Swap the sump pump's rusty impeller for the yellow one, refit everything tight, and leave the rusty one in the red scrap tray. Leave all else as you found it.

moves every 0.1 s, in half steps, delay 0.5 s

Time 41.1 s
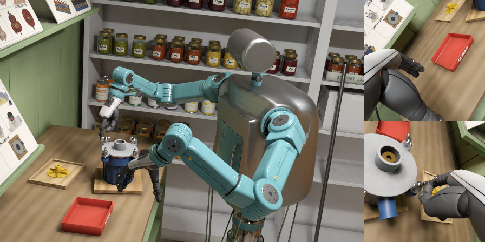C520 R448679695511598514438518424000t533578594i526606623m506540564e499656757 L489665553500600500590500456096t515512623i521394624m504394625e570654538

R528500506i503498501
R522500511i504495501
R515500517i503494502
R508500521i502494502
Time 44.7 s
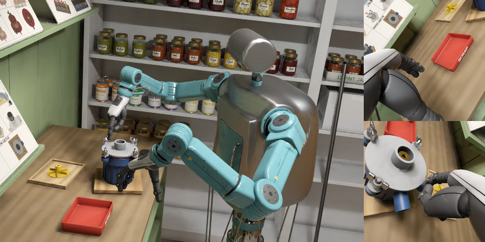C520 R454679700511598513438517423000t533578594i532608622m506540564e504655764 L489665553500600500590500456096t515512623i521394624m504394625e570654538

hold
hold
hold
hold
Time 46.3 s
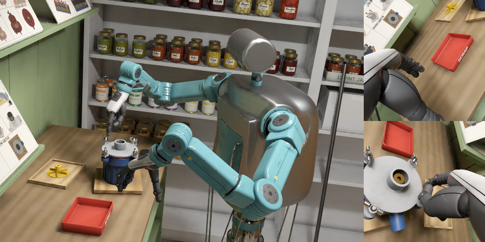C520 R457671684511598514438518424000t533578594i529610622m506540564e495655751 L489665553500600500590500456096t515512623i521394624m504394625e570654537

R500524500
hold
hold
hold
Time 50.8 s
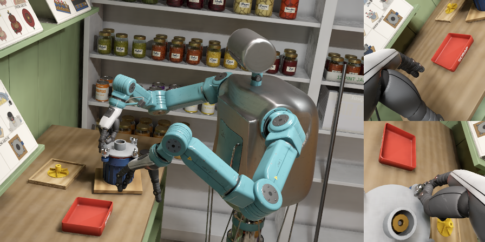C520 R453679667511598514437518424000t533578594i525609622m506540564e491659737 L489665553500600500590500456096t515512623i521394624m504394625e570654537

R518500518i504497501
R508500521i503496502
R500500522i502495502
R493500522i500492503
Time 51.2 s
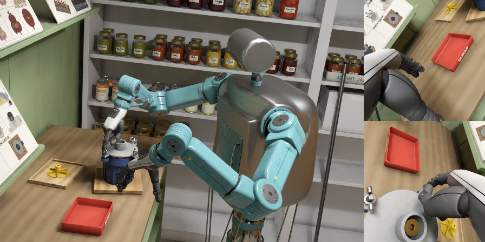C520 R458679666511598513437517424000t533578594i526616619m506540564e492660738 L489665553500600500590500456096t515512623i521394624m504394625e570654537

R485500519i499494503
R479500515i498494503
R475500513i498494502
R474502506i497495502
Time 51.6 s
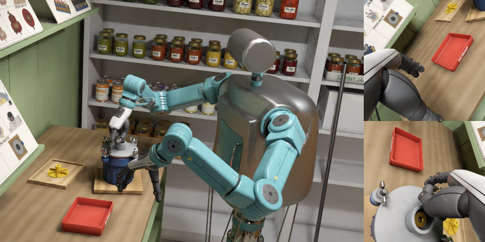C520 R461679669511599513438517424000t533578594i531616619m506540564e493661741 L489665553500600500590500456096t515512623i521394624m504394625e570654537

R471502501
R474500493i495501500
R478500487i497501500
R485500483i497504499
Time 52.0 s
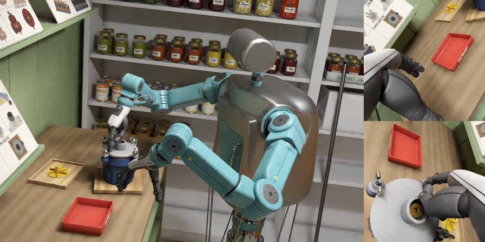C520 R458679673511598513438517423000t533578594i533610621m506540564e494660744 L489665553500600500590500456096t515512623i521394624m504394625e570654538

R490500480i498505498
R498500479i498507497
R506498477i499508497
R514498479i501506498
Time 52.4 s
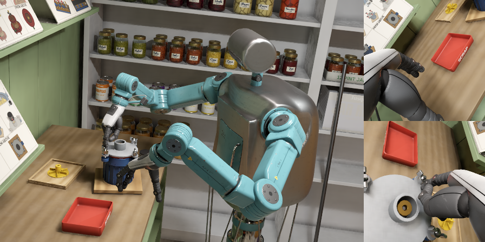C520 R453679673511598514438518423000t533578594i530604624m506540564e492659741 L489665553500600500590500456096t515512623i521394624m504394625e570654538

R520498483i501505498
R526500489i502504498
R528500493i502504499
R529500499
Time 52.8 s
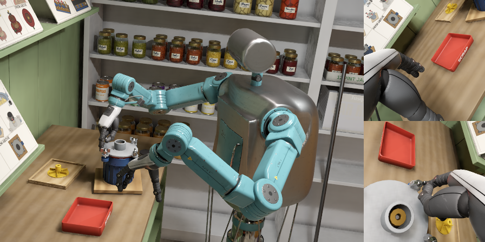C520 R452679670511598514438518424000t533578594i526605623m506540564e491659738 L489665554500600500590500456096t515512623i521394624m504394625e570654538

R530500505i503500500
R524500512i503498501
R517500516i504496501
R510500520i504495502
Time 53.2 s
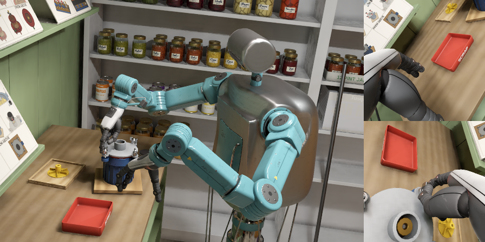C520 R455679666511598514437517424000t533578594i525613620m506540564e491660737 L489665553500600500590500456096t515512623i521394624m504394625e570654537

R504500521
R495500521i501494502
R486500521i499494503
R480500517i498493503
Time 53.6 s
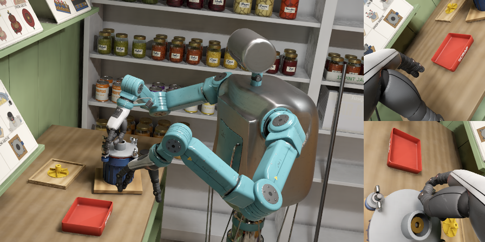C520 R460679667511599513438517424000t533578594i528617619m506540564e493661740 L489665553500600500590500456096t515512623i521394624m504394625e570654537

R475500513i498494503
R474500506i497495502
R474502502
R482502500i495499500
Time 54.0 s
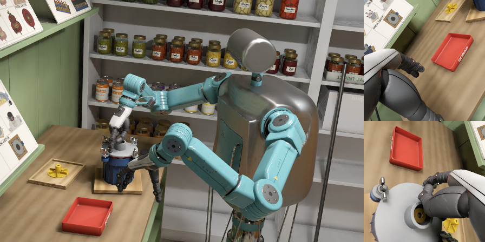C520 R461679671511598513438517423000t533578594i533613620m506540564e494660743 L489665553500600500590500456096t515512623i521394624m504394625e570654537

Ri498503499
R500498500i499504498
hold
hold
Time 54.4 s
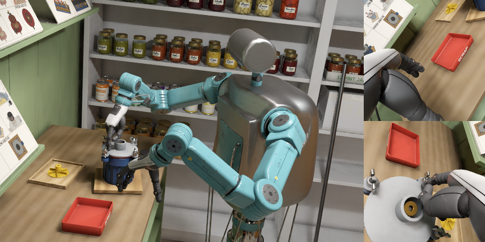C520 R456678674511598513438517423000t533578594i531606623m506540564e493660743 L489665553500600500590500456096t515512623i521394624m504394625e570654538

Ri500501500
hold
R502500499
R509498500
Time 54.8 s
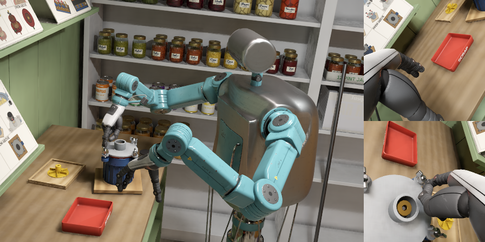C520 R454679674511598514438518424000t533578594i528608622m506540564e493659743 L489665553500600500590500456096t515512623i521394624m504394625e570654538

R514490502
R517468503
R528452502
R562464502
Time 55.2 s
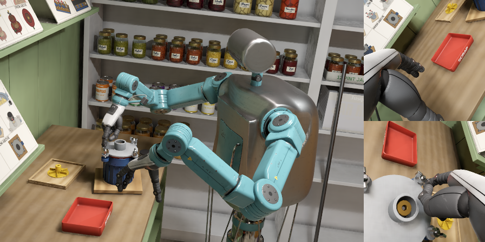C520 R454679674511598513438517424000t533578594i529610621m506540564e493659743 L489665553500600500590500456096t515512623i521394624m504394625e570654537

R595484506e508488534
R612500508e512486541
R609510507e511484539
R586522506e511492530
